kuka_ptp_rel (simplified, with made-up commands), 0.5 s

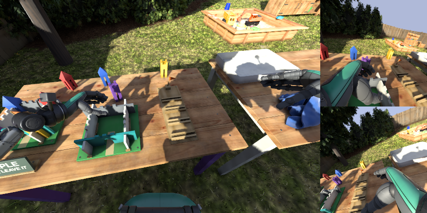R joints -36 57 56 123 109 -55 28, 417 -337 300, 14 81 -57, 98 -18 -1, 96, tips 15 -12 123, 21 106 124, 4 106 125, -13 107 122, -28 104 102. L joints -12 52 9 122 69 -35 41, 482 234 161, 23 -74 -63, -97 -23 -9, 62, tips 15 -8 124, 21 -85 125, 4 -85 125, -13 -86 122, -28 -88 109. Torso joints 224. Base. Head 0 41. Camera 147 0 549, 64 0 -77, 0 -100 0

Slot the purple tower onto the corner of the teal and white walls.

L: PTP_REL {A1 25.14, A2 -6.07, A3 -12.23, A4 -17.40, A5 -12.86, A6 -6.04, A7 13.06}
L: GRIP(61.6)
